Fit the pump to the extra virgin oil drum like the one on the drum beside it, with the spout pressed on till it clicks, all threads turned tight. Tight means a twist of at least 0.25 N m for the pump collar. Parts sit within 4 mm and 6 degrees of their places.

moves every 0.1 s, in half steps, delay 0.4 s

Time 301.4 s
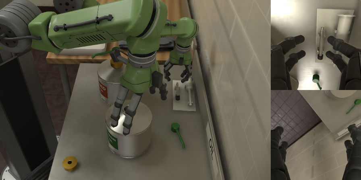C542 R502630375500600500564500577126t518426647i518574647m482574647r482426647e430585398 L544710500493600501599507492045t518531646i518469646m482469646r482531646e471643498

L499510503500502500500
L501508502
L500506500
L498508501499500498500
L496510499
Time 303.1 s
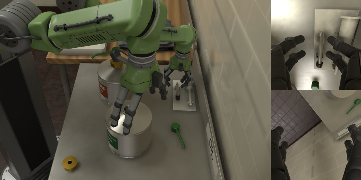C542 R502630375500600500564500577126t518426647i518574647m482574647r482426647e430585398 L545719500493600501599507492045t518531646i518469646m482469646r482531646e472643498

L496506499
L492504501501500502500
L487500500499500504500
L485498501500500506500
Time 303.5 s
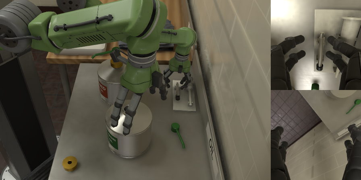C542 R502630375500600500564500577126t518426647i518574647m482574647r482426647e430585398 L545721500493600501599507492045t518531646i518469646m482469646r482531646e473643498

L485496501
L485496501501500504500
L485496501500500506500
L485496501500500506500
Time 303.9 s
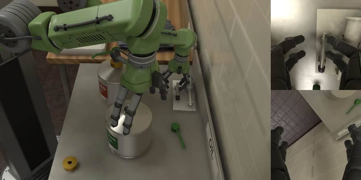C542 R502630375500600500564500577126t518426647i518574647m482574647r482426647e430585398 L543723500491600500599509492045t518531646i518469646m482469646r482531646e473643498

L486496502502500506500
L485498501502500506500r500499500
L485496501499500504500
L485496501499500504500r500498500
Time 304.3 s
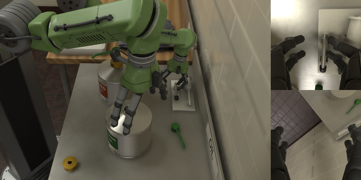C542 R502630375500600500564500577126t518426647i518574647m482574647r482426647e430585398 L541722500487599501599513492046t518531647i518469646m482469646r482532646e473642498

L485496501500500506500
L484498501502500506500
L485498501501500504500
L485496501499500504500
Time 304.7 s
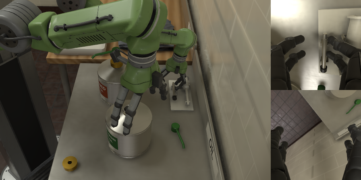C542 R502630375500600500564500577126t518426647i518574647m482574647r482426647e430585398 L538722501483599501598517492046t518531647i518469646m482469646r482532646e473642498

L485496501500500506500
L485498501502500506500r500498500
L488496502501500504500
L490498501
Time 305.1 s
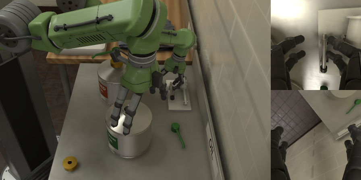C542 R502630375500600500564500577126t518426647i518574647m482574647r482426647e430585398 L536722501480598502598520492046t518531647i518469646m482469646r482531646e473642498

L494498500
hold
hold
L500488500499500498500i500501500m500501500r500498500
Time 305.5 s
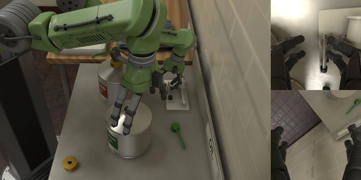C542 R502630375500600500564500577126t518426647i518574647m482574647r482426647e430585398 L534721501476597502597524492046t518531647i518469646m482469646r482531647e473642498

L502476499500498494500t500494499i500509499m500509499r500491499
L506464500499496490500t500493499i500510498m500510498r500490498
L511458503500496487500t500492499i500511498m500511498r500489498
L525464506499496485500t500502501i500496501m500496501r500505501
L535476510499496485500
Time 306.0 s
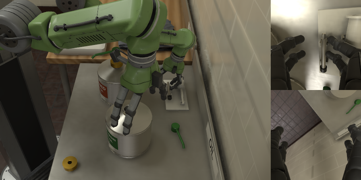C542 R502630375500600500564500577126t518426647i518574647m482574647r482426647e430585398 L534721501476597502597524492046t518531647i518469646m482469646r482530647e473642498

L542488512499496485500t500505501
L544496511500496487500
L542504512500496487500
L537510511500498487500
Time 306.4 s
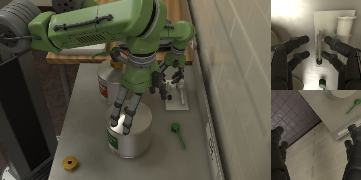C542 R502630375500600500564500577126t518426647i518574647m482574647r482426647e430585398 L537714502485599501599515495029t518524646i518479645m482479645r482521645e469644499

L525524506499498490500
L514534504499498492500
L503538501
L500532500
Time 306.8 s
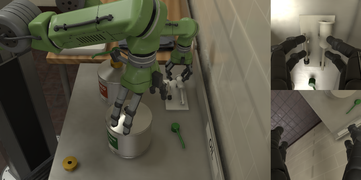C542 R502630375500600500564500577126t518426647i518574647m482574647r482426647e430585398 L547713504494600500600506498041t518529647i518472646m482472646r482529647e474641500

L497526499
L497516499
L496508499
hold
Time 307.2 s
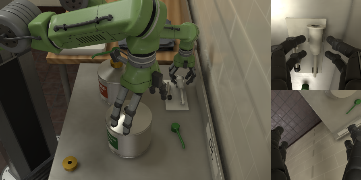C542 R502630375500600500564500577126t518426647i518574647m482574647r482426647e430585398 L552720505499600500600501499041t518529647i518471646m482471646r482529647e476640501

hold
hold
Lt500497500i500502500m500502500r500497500
Lt500491500i500508500m500508500r500491500
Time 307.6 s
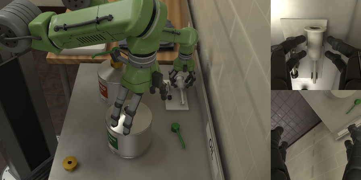C542 R502630375500600500564500577126t518426647i518574647m482574647r482426647e430585398 L552725505500600500600500499041t518529647i518471646m482471646r482529647e478640501

Lt500496500i500503500m500503500r500497500
Lt500494498i500510498m500510498r500490497
Lt500498500i500502500m500502500r500498500
Lt500496500i500504500m500504500r500496500
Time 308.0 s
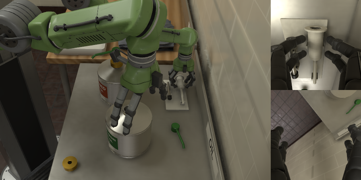C542 R502630375500600500564500577126t518426647i518574647m482574647r482426647e430585398 L552725505500600500600500499039t518527647i518472646m482472646r482528647e477640501

Lt500498499i500504499m500504499r500496499
Lt500490496i500516494m500516494r500484494
Lt500483493i500526489m500526489r500474489
Lt500481493i500527488m500528488r500473488
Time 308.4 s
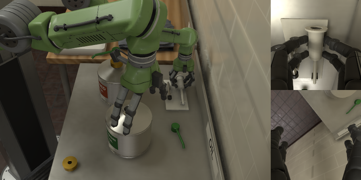C542 R502630375500600500564500577126t518426647i518574647m482574647r482426647e430585398 L552725505500600500600500499028t518522646i518478646m482478646r482522646e477640501

L498492501r500473488
L496476501m500526489
L495454497502502499500
L489430478509508501500
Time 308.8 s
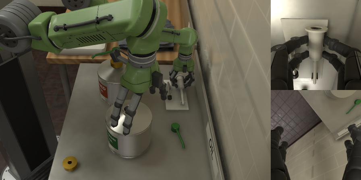C542 R502630375500600500564500577126t518426647i518574647m482574647r482426647e430585398 L552725505500600500600500499024t518520646i518480645m482480645r482520646e477640501

L483412455515516501500
L476402439525526500500
L471400430532532500500
L467400427535536499500
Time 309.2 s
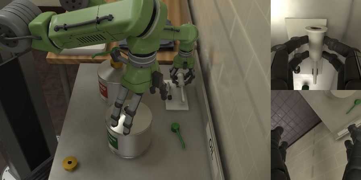C542 R502630375500600500564500577126t518426647i518574647m482574647r482426647e430585398 L552718505500600501600500498023t518519646i518480645m482480645r482520646e476641500

L464402428539538496500
L460408431540540493500
L457412434539538491500
L455418435538538487500
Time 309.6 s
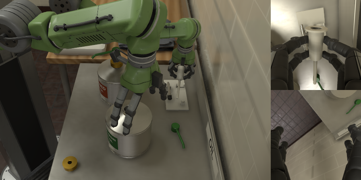C542 R502630375500600500564500577126t518426647i518574647m482574647r482426647e430585398 L547698492503598520598502478023t518519646i518480645m482480645r482520646e469642492

L453422435539538483500
L450428437538536481500
L448432437537536477500
L446436438536536474500
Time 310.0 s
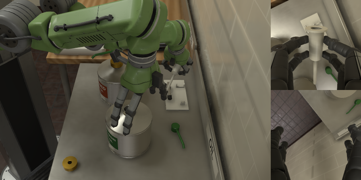C542 R502630375500600500564500577126t518426647i518574647m482574647r482426647e430585398 L540679479518588544588505453023t518519646i518480645m482480645r482520646e461643482

L443440437532536470500
L440446438529534467500
L435452437528534463500
L428458435525534460500
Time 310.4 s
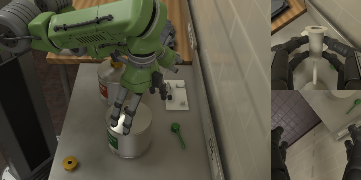C542 R502630375500600500564500577126t518426647i518574647m482574647r482426647e430585398 L531663466544569557574508433023t518519646i518480645m482480645r482520646e449647477

L423466433522534459500
L417478428518532458500
L412488426513532458500
L416498431509526463500
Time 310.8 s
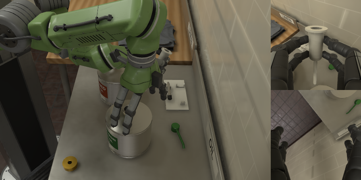C542 R502630375500600500564500577126t518426647i518574647m482574647r482426647e430585398 L519652452572543554557508418023t518519646i518480645m482480645r482520646e436651479

L426508442505520471500
L444512457501514479500
L460512469502510487500
L478508484502506493500
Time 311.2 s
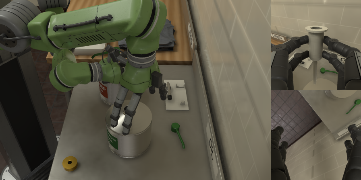C542 R502630375500600500564500577126t518426647i518574647m482574647r482426647e430585398 L502646437591513539538504408023t518519646i518480645m482480645r482520646e427654485

Le500508494
hold
L498498501
L498500501
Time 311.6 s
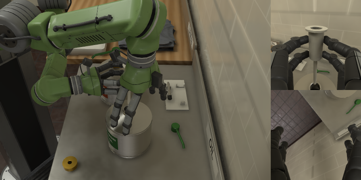C542 R502630375500600500564500577126t518426647i518574647m482574647r482426647e430585398 L492648428595500530530501405023t518519646i518480645m482480645r482520646e424655486

L498512501
L496528501
L496544501
L497556503
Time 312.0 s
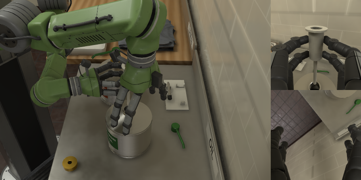C542 R502630375500600500564500577126t518426647i518574647m482574647r482426647e430585398 L492649428595500530530501405023t518519646i518480645m482480645r482520646e424656486

L499562503
L498566501
L498564501
L498562501
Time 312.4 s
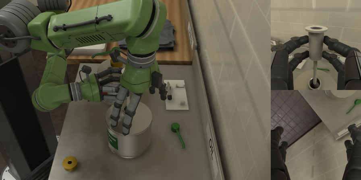C542 R502630375500600500564500577126t518426647i518574647m482574647r482426647e430585398 L492656428595500530530501405023t518519646i518480645m482480645r482520646e424656486

L498556501
L496546501
L496534501
L498524501
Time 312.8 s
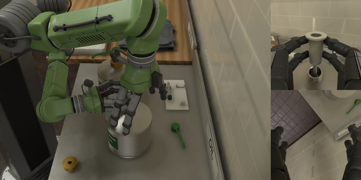C542 R502630375500600500564500577126t518426647i518574647m482574647r482426647e430585398 L492670428595499530530501405023t518519646i518480645m482480645r482519646e424657485

L499512503
hold
L498500501
hold
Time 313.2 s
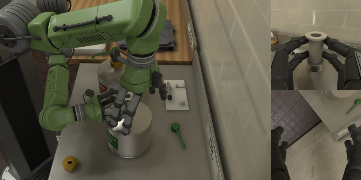C542 R502630375500600500564500577126t518426647i518574647m482574647r482426647e430585398 L492679428595499530530501405023t518519646i518480645m482480645r482519646e424658483

hold
Lt500482492i500525490m500504498r500495498
Lm500489502r500511502
hold
Lm500488502r500512502
Li500526489m500488501r500512501
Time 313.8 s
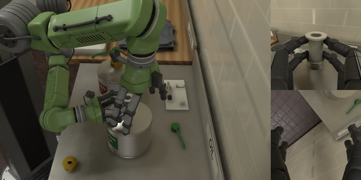C542 R502630375500600500564500577126t518426647i518574647m482574647r482426647e430585398 L492680428595500530530501405023t518519646i518480645m482480645r482519646e424658483

Lm500488501r500512501
Lm500488501r500512501
Lm500488500r500512500
Lm500488500r500512500
